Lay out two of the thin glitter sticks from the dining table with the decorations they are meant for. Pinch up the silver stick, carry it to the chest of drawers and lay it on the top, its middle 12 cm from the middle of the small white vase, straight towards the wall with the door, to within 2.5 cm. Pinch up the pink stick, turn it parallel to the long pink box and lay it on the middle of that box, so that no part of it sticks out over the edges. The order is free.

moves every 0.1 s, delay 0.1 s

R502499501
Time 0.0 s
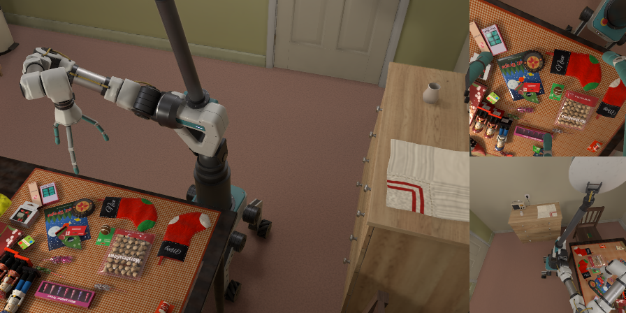C547 R367802539500600500591500458175t500404700i583548700m417548700e330763612

R501501497t500506500i495497500m505497500
R499504492t500512500i490494500m510494500e496508493
R496510482500501500500t500512500i490494500m510494500e495509486
R492516472t500511500i491495500m509495500
R489522461t500511500i490495500m510495500
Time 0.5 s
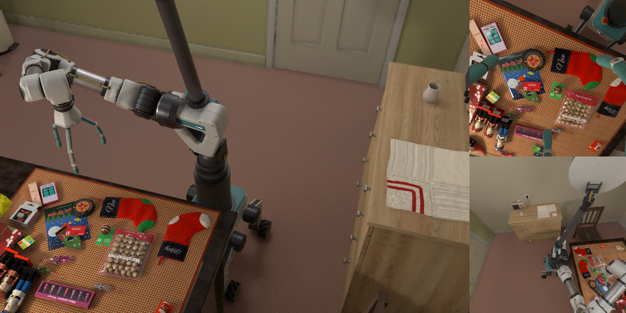C547 R366804536500600500591500458155t500417700i573542700m428542700e329764608

R486528453500502501500t500511500i490495500m509495500
R484533446t500511500i491495500m509495500
R483536443499502501500t500511500i491494500m509494500e501502466
R483537442499502500500t500511500i491494500m509494500
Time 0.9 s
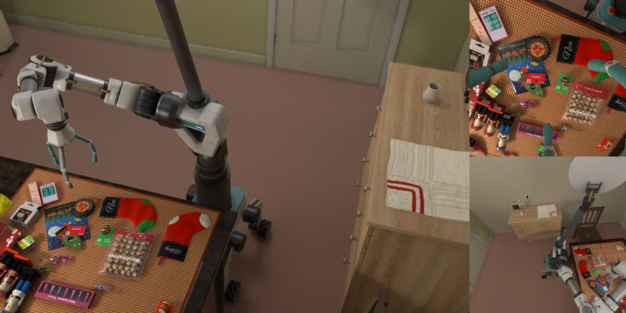C547 R361813521500600501590500456127t500431700i561535700m439535700e329765598

R483538442t500511500i490494500m510494500
R483541443499502500500t500511500i490494500m510495500
R484543445t500511500i490494500m510495500
R484546448499502501500t500511500i490494500m510494500
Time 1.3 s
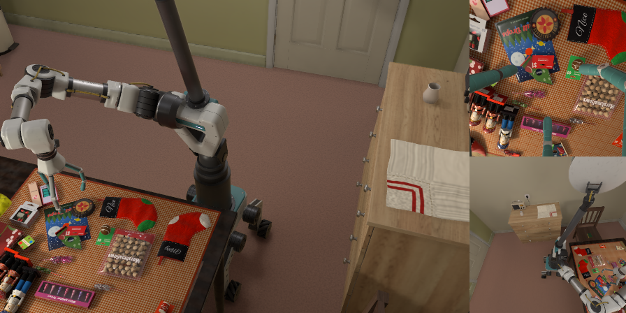C547 R355826502501600501589500454098t500446700i548528700m452528700e330767584

R485548450t500512500i490494500m510494500e506513461
R486549454499502501500t500512500i490494500m510494500e507516461
R488549458t500512500i489494500m510494500
R490545465499502501500t500505500i489494500m511494500
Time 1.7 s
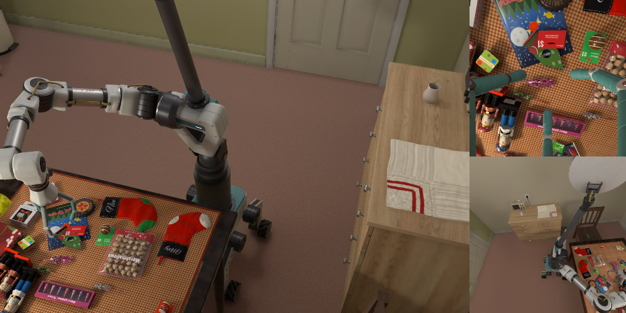C547 R349842485500600501588500453068t500461700i536520700m464521700e333771571

R492540472t500506500i495498500m505497500
R495532479i496498500m504497500
R497523486499501500500t500506499i495497499m505497499
R499514492t500501500i499499500m501499500
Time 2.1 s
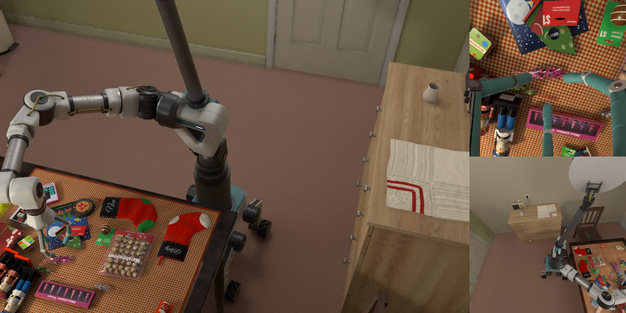C547 R346855476500600501587500451051t500469700i528516700m472516700e334776564

Rm501500500
R501502499m499501500
hold
hold
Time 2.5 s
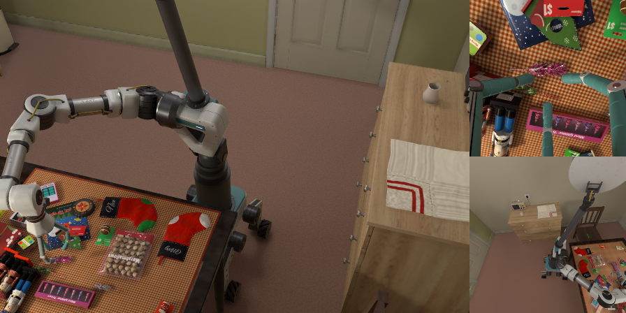C547 R346858474500600500587500451049t500469700i527515700m473515699e334777563

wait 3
R502497501
hold
hold
R502497501
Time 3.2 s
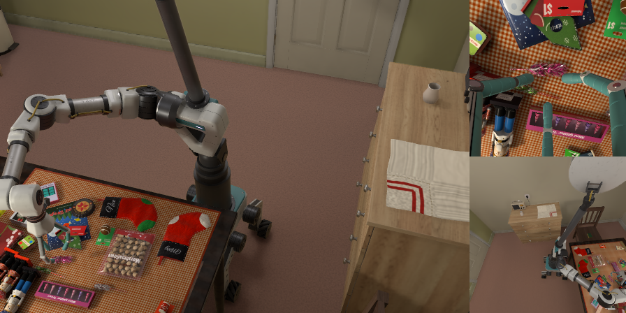C547 R346858474500600500587500451049t500469700i527515700m473515699e334777563

R502498501
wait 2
R501503504
R501509507
R501519512
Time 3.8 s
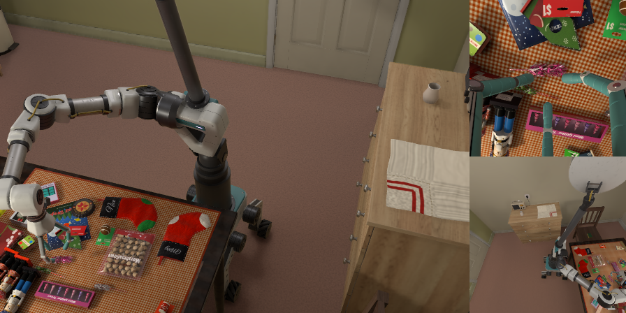C547 R346859475500600500587500451049t500469700i527515700m473515699e334778564

R501526513
R501529512
R501528508
R501524505
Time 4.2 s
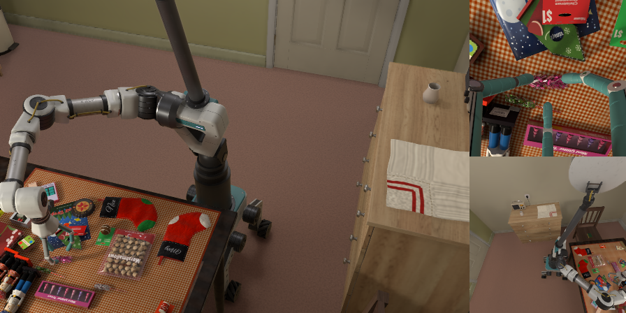C547 R346868479500600500587500451049t500469700i527515700m473515699e331781566

R501518503t500504500i497498500m502499500
R501511501t500509500i492495500m507496500e500503498
R502506501t500513500i489494500m510494500e500503498
Rt500512500i489494500m510494500e500502499
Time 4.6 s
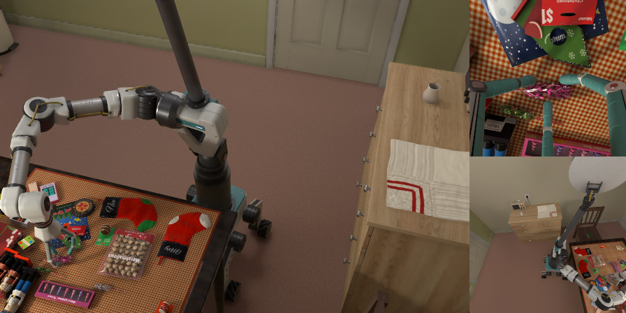C547 R346873479500600500587500451033t500478700i520511700m479512699e331783566

Rt500506500i495497500m504498500
Rt500503498i496498498m504498498
R501500500t500505497i492497496m511494496
Ri492497497
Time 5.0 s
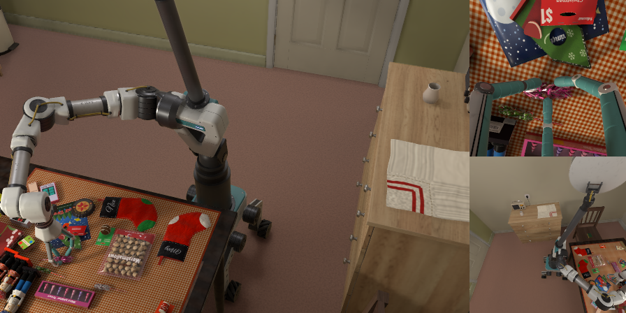C547 R346873479500600500587500451024t500484698i515507698m481511699e331783566

Ri493499498
Rt500503500i495501500m508495498
Rt500502500i496503500m507495498
R501497500t500503500i494502499m509494497
R501494500t500503499i493501498m511493496
R501487500500501500500
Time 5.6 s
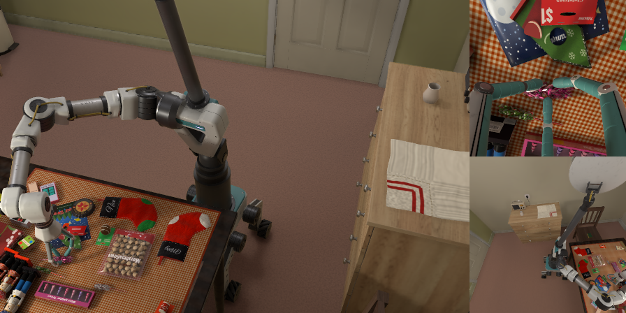C547 R346873479500600500587500451023t500485699i514508699m481510699e331783566

R501478501500502500500t500501500i495501499m508496498
R503468498499503500500i497502500m506497499
R506460493500505501500m507497498
R511460481500506501500m509495498
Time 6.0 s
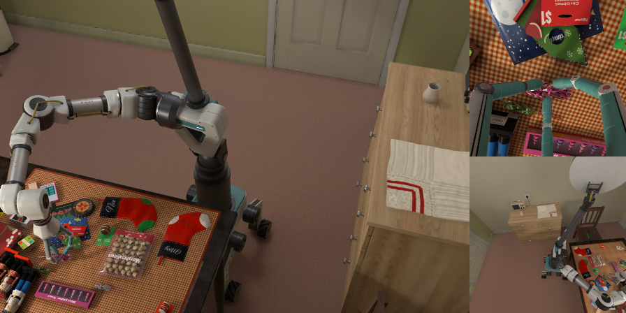C547 R346866479500600500586500449022t500485699i514508699m481510699e332780566

R518467465500506501500t500500499m509495497
R525479453500506500500
R530489445500507500500e535499444
R530496444500507500500
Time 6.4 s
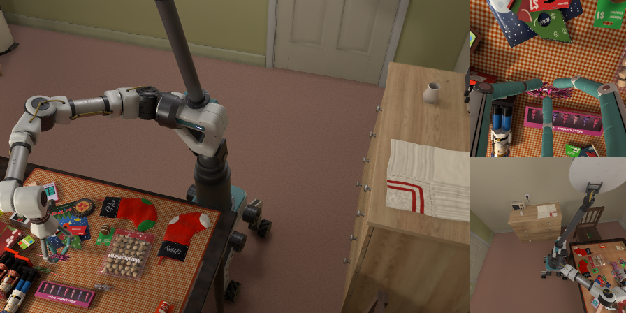C547 R353856465500600500582500442023t500484698i514508699m482510699e340777554

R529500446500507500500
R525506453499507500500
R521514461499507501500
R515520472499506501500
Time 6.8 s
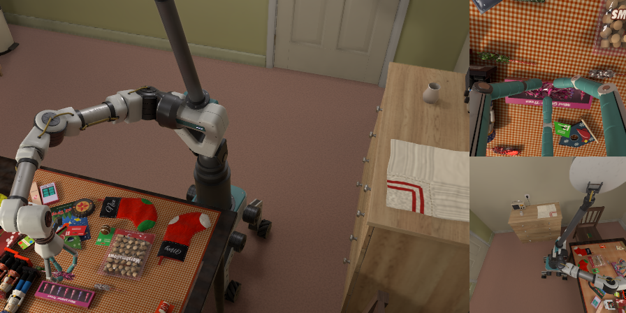C547 R360857450500600501577500437023t500484698i514508699m482510699e351779538

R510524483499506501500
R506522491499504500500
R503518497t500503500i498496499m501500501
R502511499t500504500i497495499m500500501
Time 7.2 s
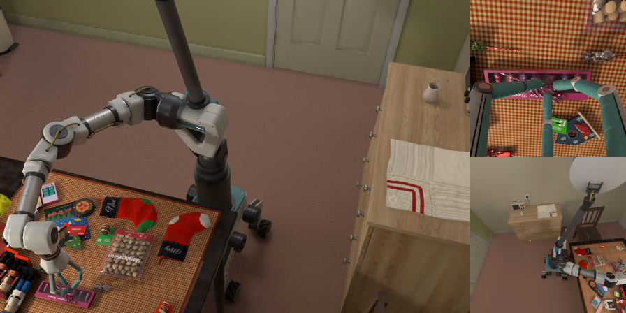C547 R363865444500600501573501432015t500485698i511510698m490505696e355784533

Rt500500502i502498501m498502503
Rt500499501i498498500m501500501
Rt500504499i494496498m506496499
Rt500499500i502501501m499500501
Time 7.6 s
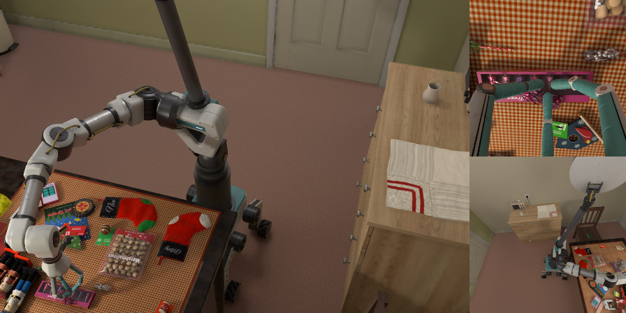C547 R363867444500600500573500432012t500486699i510505698m489506699e354785533

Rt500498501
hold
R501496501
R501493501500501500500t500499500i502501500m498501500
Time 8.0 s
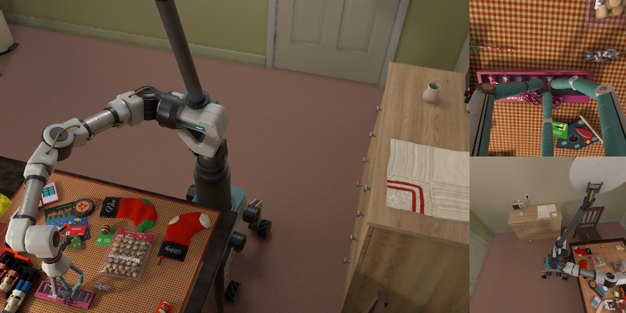C547 R363867444500600500573500432015t500485700i512507699m488506700e354784533

R500487500500505500500t500493500i506504500m493504500
R499482498500509500500t500488500i511506500m489507500
R496480493500514500500t500486500i513507500m487508500
R492480489500516500500i509505500
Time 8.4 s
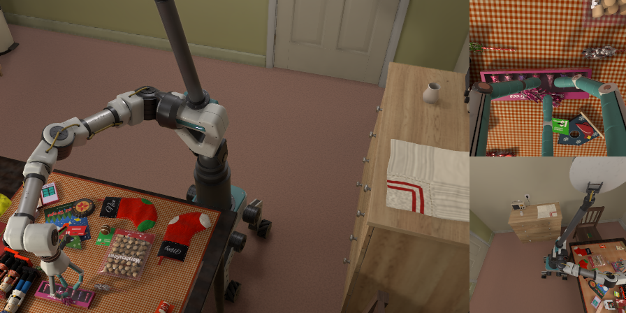C547 R363863444500600500569500428034t500476700i520511700m480512700e355783533

R489484486500517500500
R488488486500517501500
R490492488500516501500
R493494491500515501500
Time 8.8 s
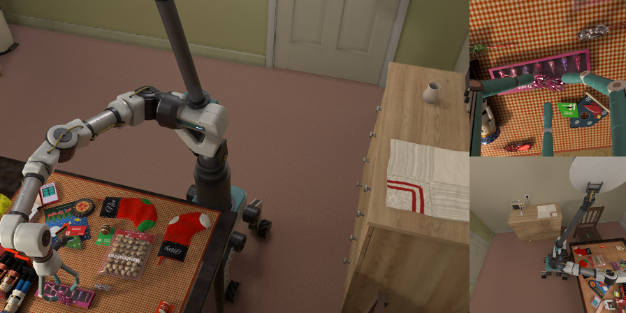C547 R359859439500600500554500416049t500469700i527515700m473516700e360784529

hold
R499497498500506500500
hold
hold
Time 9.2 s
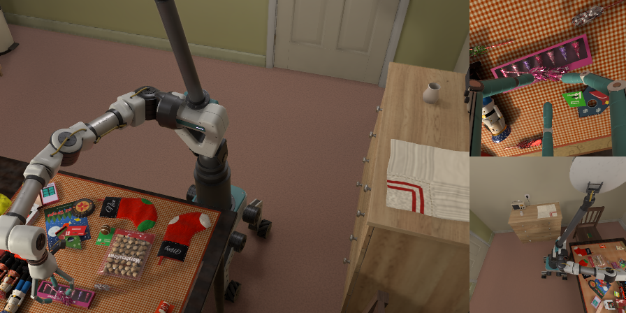C547 R357858437500600500544500410049t500469700i527515700m473516700e362784527

hold
hold
R503501504
R505505507499501500500
R507512510
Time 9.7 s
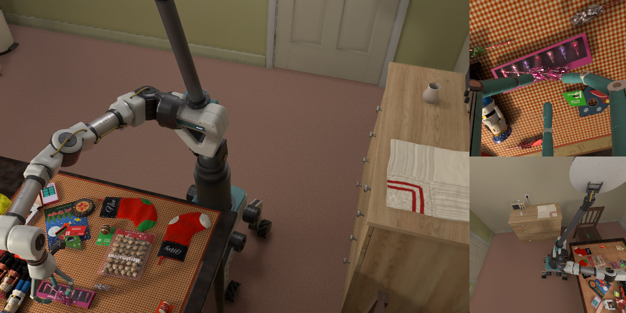C547 R358858437500600501544500410049t500469700i527515700m473516700e361784528

R507517511500502500500
R507521509
R505521506
R503518503500501500500
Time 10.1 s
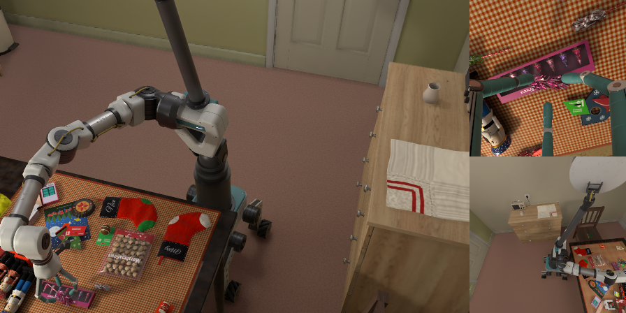C547 R359864440500600500542500409049t500469700i527515700m473516700e358785530

R502514502t500503500i497499500m503498500
R502509501t500509500i492496500m507496500
R502505501t500512500i489494500m511494500
Rt500512500i489494500m511494500
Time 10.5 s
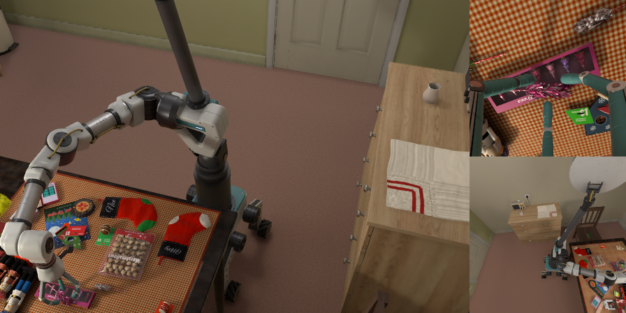C547 R360869440500600500542500409038t500476700i522513700m478513700e357787530

Rt500503499i497498499m503498499
Rt500504498i493497497m508495497
Rt500504498i493498497m510494496
hold
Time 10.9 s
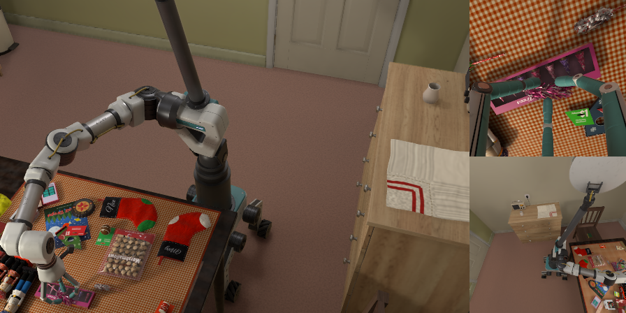C547 R360869440500600500542500409027t500481699i517508699m481511700e357787530

Ri495500499
Ri496501499
Rm509494497
R501498501i496502499
R501497501
R501493501500497500500
R502489502500492500500i495502500m509494497
R504488504500487500500t500501499i495501499
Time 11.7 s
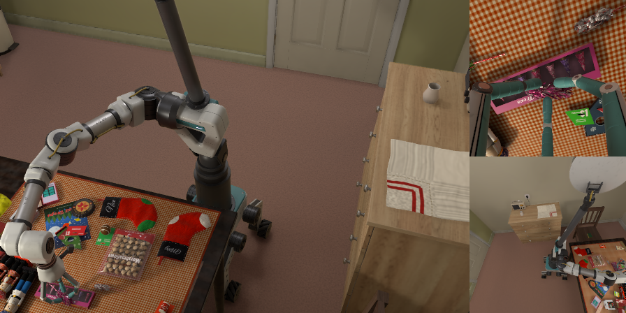C547 R360868440500600500543500410024t500483698i515509698m482509699e357787530

R507489508500482500500i495500499
R509493511500480500500m508496498
R509499511500479500500
R507504508500481500500m509497497
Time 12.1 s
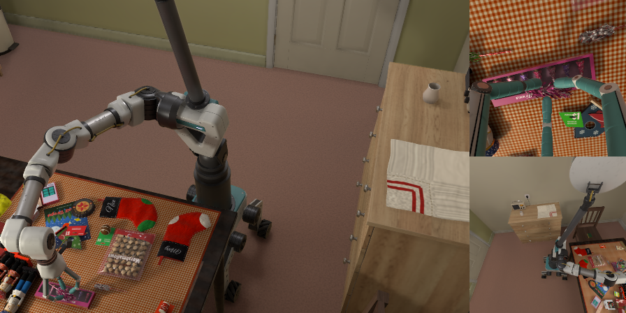C547 R361865443500600500560500420024t500483698i515509698m482509699e355785533

R505506505500485500500
R503505503500490500500
hold
R501500501
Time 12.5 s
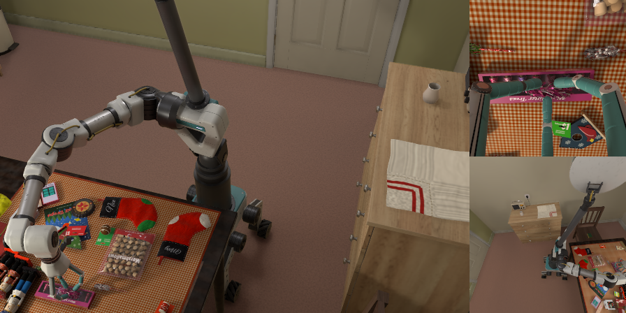C547 R363867444500600500572500431023t500483698i515509698m483509698e354785533

Rt500501500
hold
hold
R501500500500498501500
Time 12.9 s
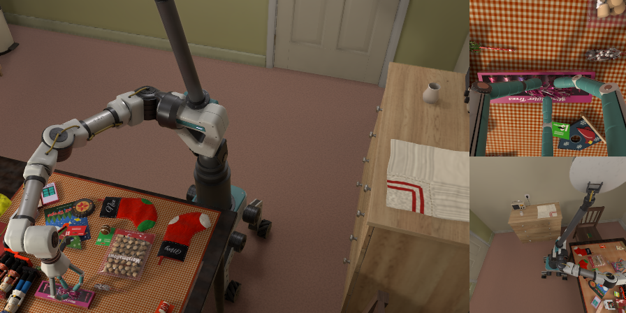C547 R363868444500600500573500431024t500483698i515509698m483509698e354786533

R501501499500496501500i496500499m506498498
R501502499t500501500i499500500m502499500
R501502500t500499500i501500500m499500500
Rt500498500i501501500m499501500
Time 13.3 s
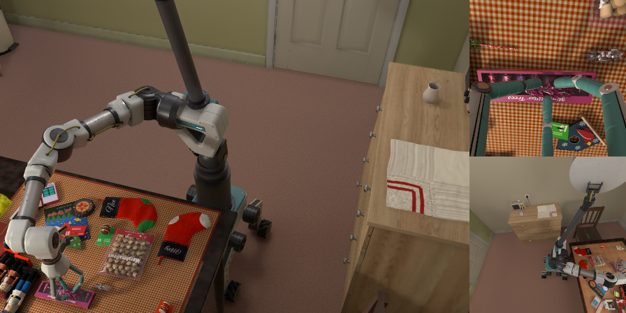C547 R363868444500600500575501434024t500483698i516509699m482510698e355786533

Rt500497500i502502500m498501500
R501495501t500497500i502502500m498501500
R501489501t500494500i506504500m495503500
R503477501t500492501i507505501m494504501
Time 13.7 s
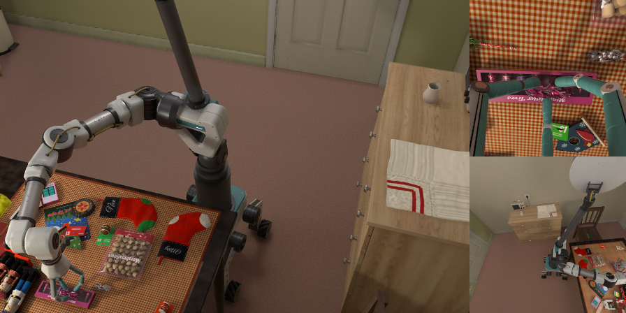C547 R363868444500600500575501434030t500479698i518510699m480511699e355786533

R507469501t500493501i506504501m496503501
R519464502
R533465505500499500500t500499500i500499500
R545476507t500505499i494496498m506497498
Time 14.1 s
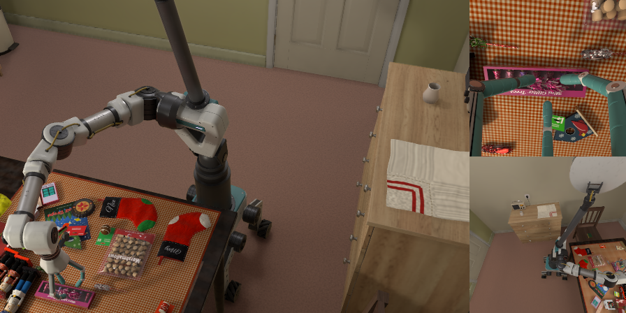C547 R365859444500600500575500434044t500472699i524514700m475514699e356780533

R550488507t500501500i499499500m502499500e510487497
R547499507t500502500i496498499m504498499e509494495
R540504506t500498501i502502501m498501501e508497495
R530506505
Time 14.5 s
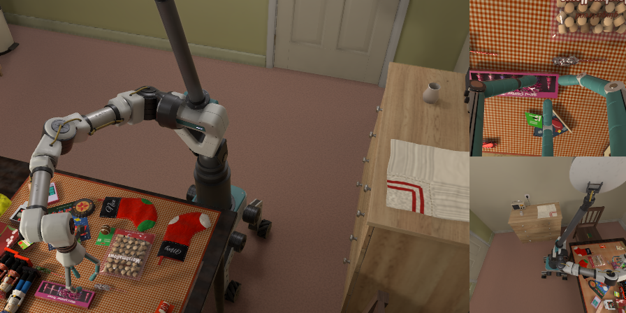C547 R380855446499600500576501434037t500474699i521512699m479512699e358776532

R521505504
R513503502
Ri501500500
hold
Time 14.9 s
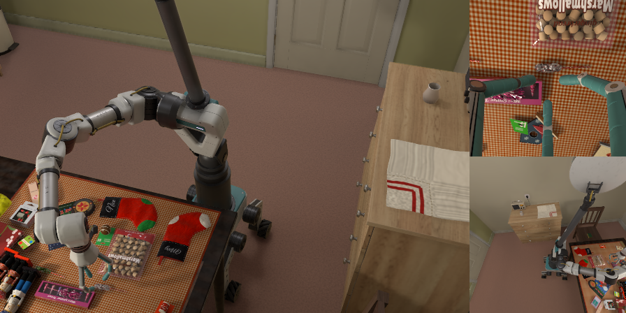C547 R387857447500600500575501434041t500473700i523514699m477513699e359776532

hold
hold
R502504504
R502510508
R503520513500499500500
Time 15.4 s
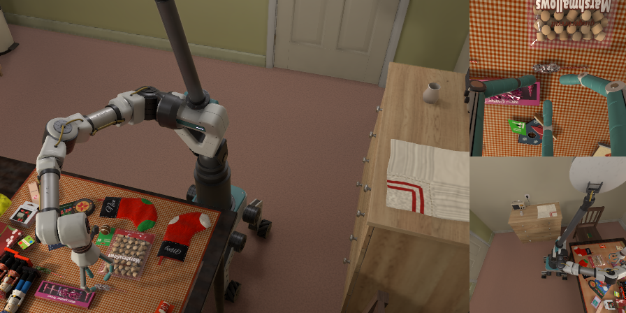C547 R387858447500600500575500434041t500473700i523514699m477513699e359777532

R503527515
R503531513
R502530509
R502525504
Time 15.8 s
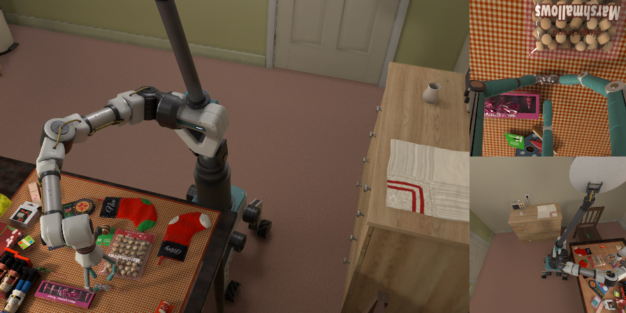C547 R388867451500600500576500435041t500473700i523514699m477513699e355780534

R502519503t500503500i498499500m502499500
R501512501t500508500i493496500m507496500
R501506501t500512500i490494500m510494500
Rt500512500i490494500m510494500
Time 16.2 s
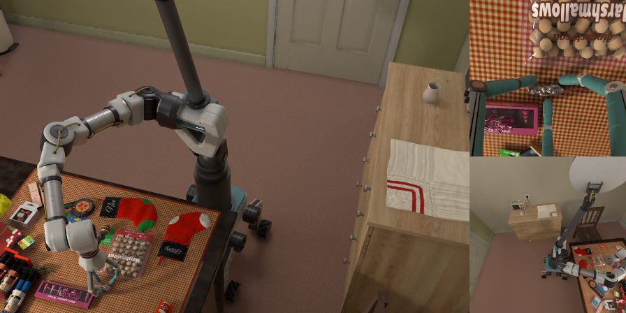C547 R388873452500600500576500435031t500478700i519511699m481511699e355783533

Rt500506500i495497500m505497500
Rt500503498i496498498m505497498
Rt500504497i493497497m509494496
Ri494498497
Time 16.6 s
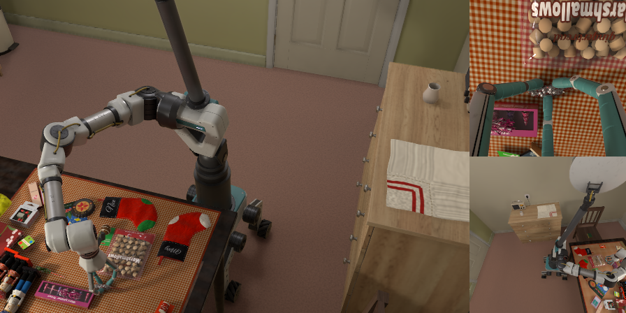C547 R388874452500600500576500435018t500486699i513507699m486508700e355783533

hold
Ri496501499m508495497
hold
R501497500i496502500
R501493500t500502500
